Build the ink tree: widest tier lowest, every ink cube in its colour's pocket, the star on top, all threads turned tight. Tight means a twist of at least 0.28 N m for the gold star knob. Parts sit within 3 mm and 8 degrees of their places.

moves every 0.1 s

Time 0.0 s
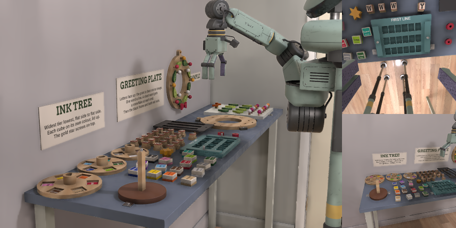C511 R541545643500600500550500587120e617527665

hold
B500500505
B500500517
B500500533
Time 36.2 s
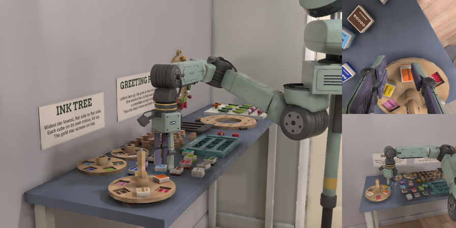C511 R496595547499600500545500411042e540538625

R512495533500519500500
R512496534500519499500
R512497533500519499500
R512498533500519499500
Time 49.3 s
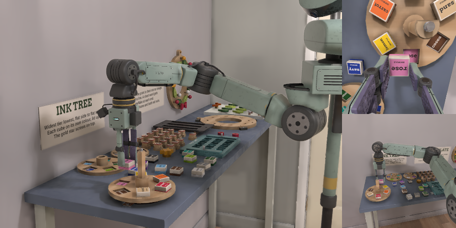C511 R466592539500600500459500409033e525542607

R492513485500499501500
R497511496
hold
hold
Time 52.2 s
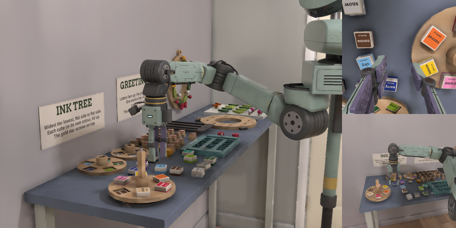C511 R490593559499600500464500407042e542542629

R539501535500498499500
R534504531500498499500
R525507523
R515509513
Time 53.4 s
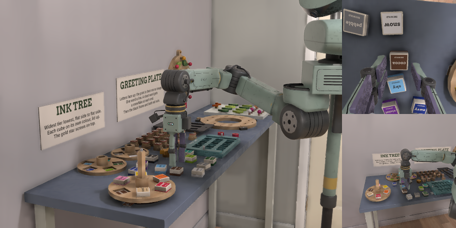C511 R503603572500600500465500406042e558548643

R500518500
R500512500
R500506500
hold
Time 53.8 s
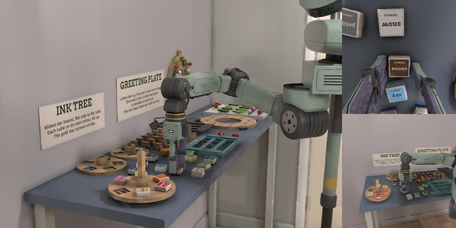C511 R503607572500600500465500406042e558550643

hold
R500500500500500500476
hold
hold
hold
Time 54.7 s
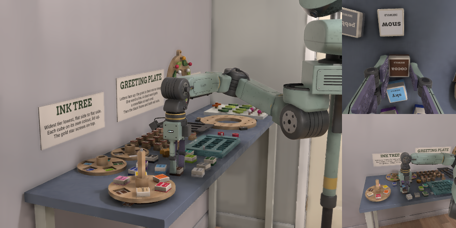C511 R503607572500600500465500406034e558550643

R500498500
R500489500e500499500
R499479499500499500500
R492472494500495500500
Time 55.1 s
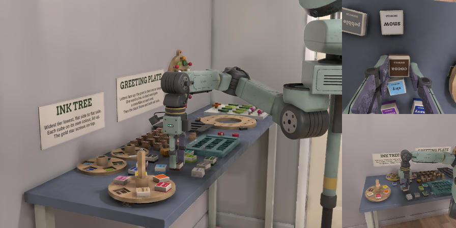C511 R503601571500600500467500406033e558549643

R484470487500491500500
R474472480500486500500
R468476475500483500500
R465480470500481500500
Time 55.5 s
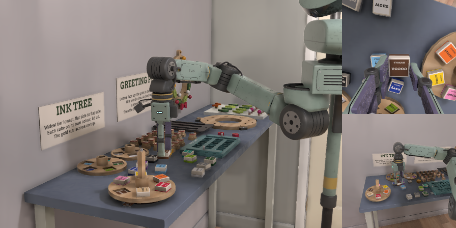C511 R491590563501600500487500401033e548544635

R465484469500481501500
R465486468500481501500
R465488468500482501500
R465491465500481501500
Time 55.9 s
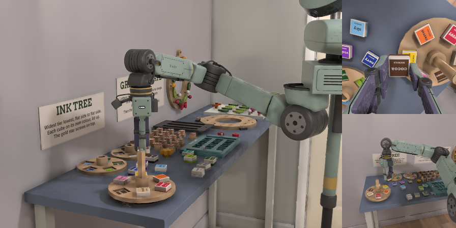C511 R477584549501600500514500401033e533542620

R467494464500481501500
R469497461500481501500
R472501460500482501500
R479509458500481501500
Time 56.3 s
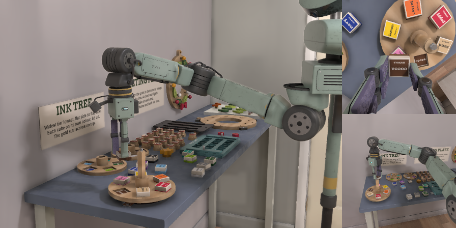C511 R464583533501600500541500409033e522543602

R488517458500482501500
R500522465500485501500
R509524474499488501500
R510521485499493501500
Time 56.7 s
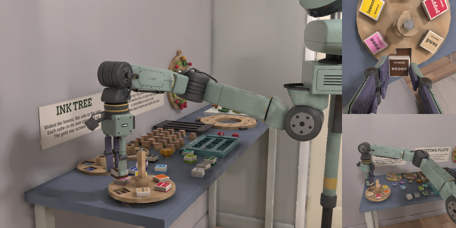C511 R465592519500600500559500419033e517547591

R506517493
R502509499
hold
R500500500
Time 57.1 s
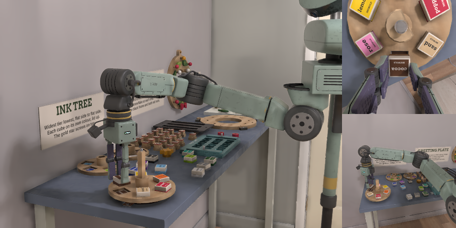C511 R466596518500600500559500419033e517549592

hold
R500501500
R499507500
R499512500
R500514499
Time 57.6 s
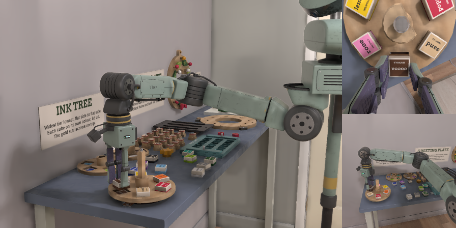C511 R465599518500600500559500419033e516550592

R500511500
R500508500
R500506500
R500504500
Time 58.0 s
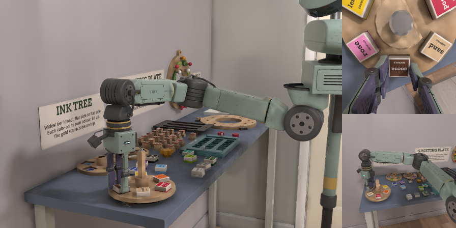C511 R466602518500600500559500419033e516552593

hold
hold
R500500500500500500510
R500500500500500500508
hold
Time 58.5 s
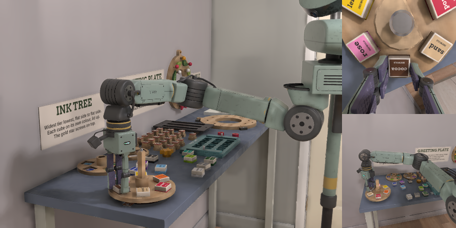C511 R466602518500600500559500419039e516552593

hold
R500495500
R500486500
R497481509e502495503
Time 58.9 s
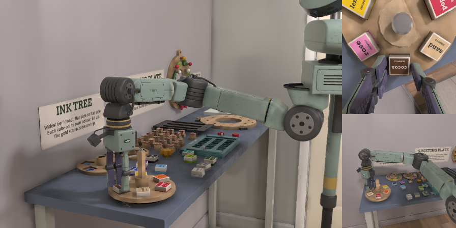C511 R465600518500600500559500419042e516551592

R492483524
R487488538
R484490546
R483492549
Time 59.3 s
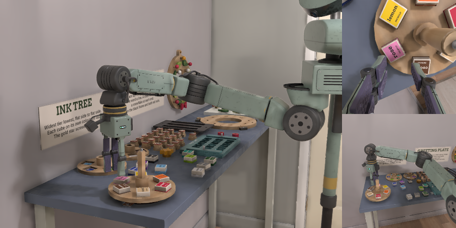C511 R461594532500600500559500419042e519549599

R483494550500501500500
R483495550
R483496551
R483496551
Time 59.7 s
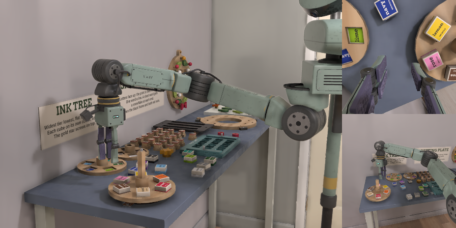C511 R454592553500600499558500419042e523549608

R483497551
R483498549501501500500
R483499550
R484500546
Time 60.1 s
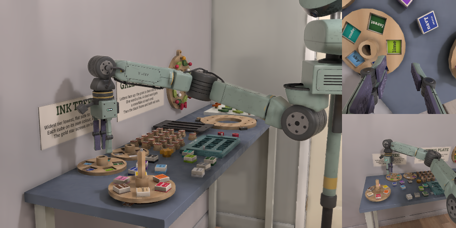C511 R447591574500600500557500418042e526549612

R485502542
R490506530
R494509517
R498508507
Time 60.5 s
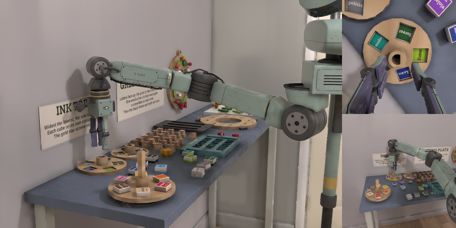C511 R442593587500600500557500418042e527550614

R499504501
hold
hold
hold
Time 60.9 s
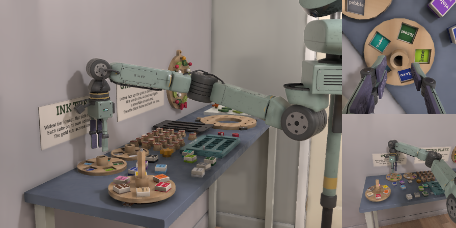C511 R442594588500600500557500418042e527551614

R500507500500500500504
R500514499
R500521499
R500522499
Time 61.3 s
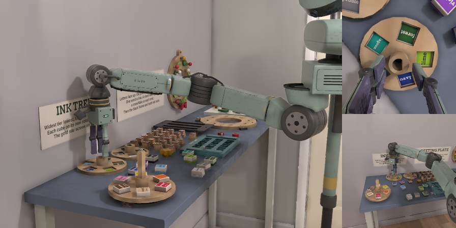C511 R442600587500600500558500418046e527553615

R500518500
R501511501
R501505500
R500502500
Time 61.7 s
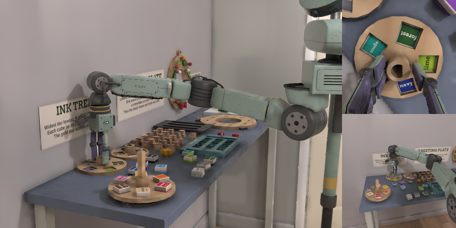C511 R442604587500600500557500418046e527556616

hold
hold
R500500500500500500472
hold
hold
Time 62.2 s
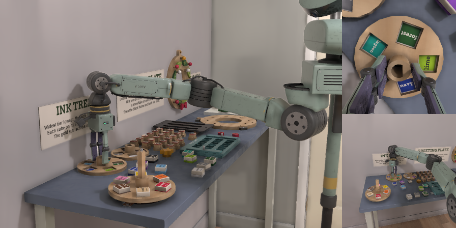C511 R442604587500600500557500418038e527556616

hold
hold
hold
hold
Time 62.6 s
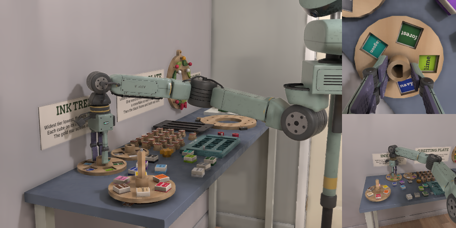C511 R442604588500600500557500418037e527556616

hold
R500498500
R500490500
R501479499
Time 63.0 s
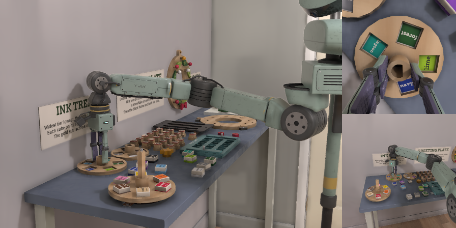C511 R442603588500600500557500418037e527555616

R505469495500498500500
R511463489500495500500
R516461480500493500500
R521461473500491500500
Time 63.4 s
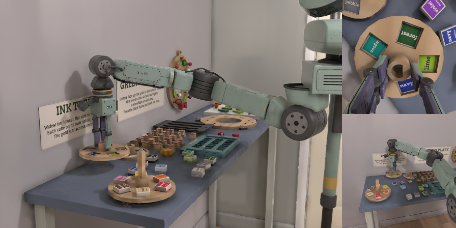C511 R446589583500600500562500422037e528548615

R523466467500490500500
R524470464500489499500
R525472460499489499500e499490493
R525476460499490499500
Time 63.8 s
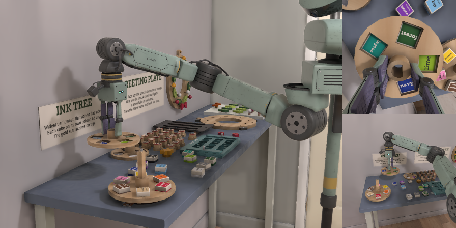C511 R456576568500600500573500432037e529542614

R525478460500490500500
R525480458500489500500
R525482457500490499500
R525484456500490499500
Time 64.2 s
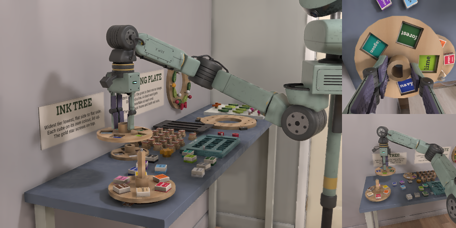C511 R467567550500600500583500444037e528537609

R525488456500490500500
R526492456499490500500
R522500462499491500500
R517507469499494499500
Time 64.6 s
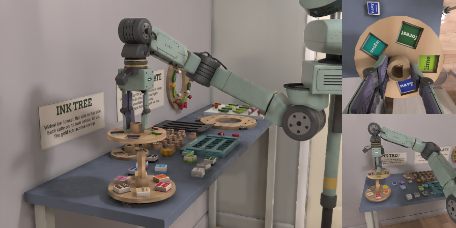C511 R477564533500600500590500456037e526535602

R509512483500497499500
R504513494
R501508500
hold
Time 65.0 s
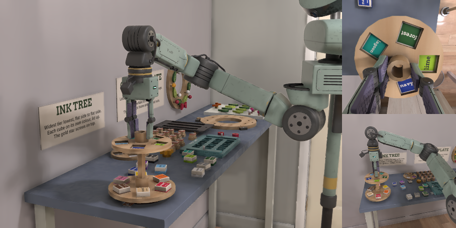C511 R479569528501600500591500459037e524536601

hold
R499504500
R499509499
R499511499
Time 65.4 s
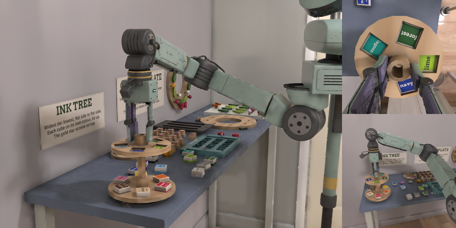C511 R479571528501600500591500459037e524537601

R500509500
R500511501
R500516501
R500525500
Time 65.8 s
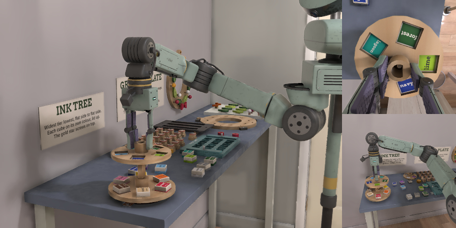C511 R479578528501600500591500459037e524540602

R500531500
R500530500
R500526500
R500518500
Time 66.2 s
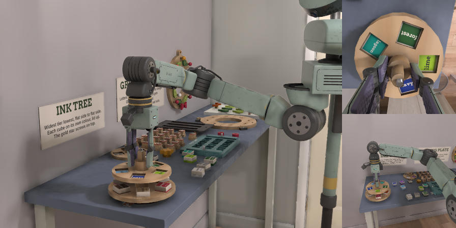C511 R479590528500600500591500459037e523546605

R500511500
R500504500
hold
hold
R500501500500500500510
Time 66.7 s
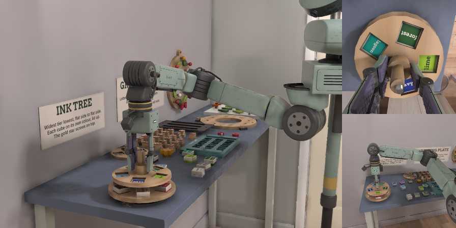C511 R479591528500600500591500459037e523547605

R500501500500500500509
hold
hold
R500493500
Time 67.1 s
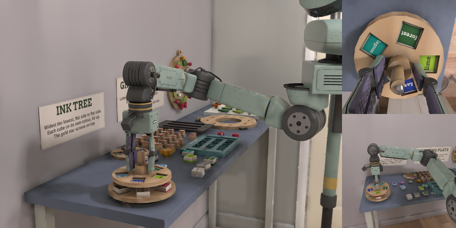C511 R479592528500600500591500459046e523547605

R500481500
R499468503
R499459507
R496464519500501500500
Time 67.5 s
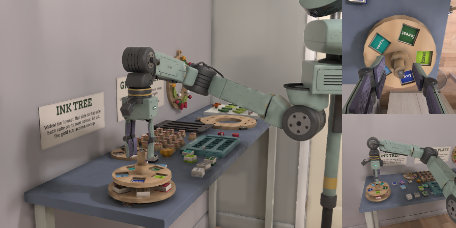C511 R479580529500600500591500459046e524541604

R493480536500502500500
R491501548500502500500
R490515552500502500500e520503533
R490524551500502500500e521504532
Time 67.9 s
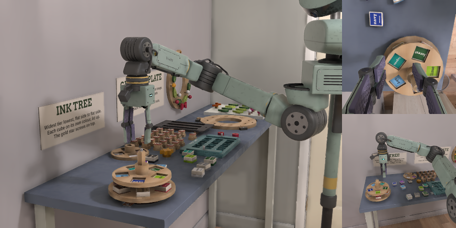C511 R476577547500600500590500456046e530541615

R491529550500503500500
R491532545
R492532539500502500500
R495527528
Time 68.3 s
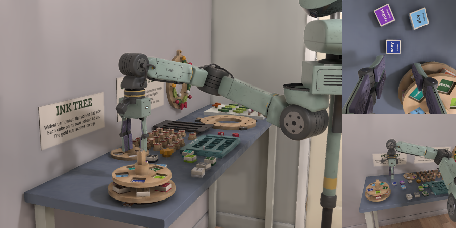C511 R472590566500600499588499453046e537547626

R497521515
R499513505
hold
R500501500
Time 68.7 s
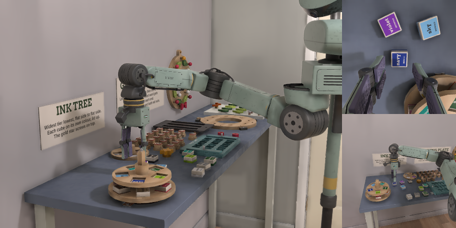C511 R471596570500600500588500453046e539550628

hold
hold
R500507500500500500496
R501514500
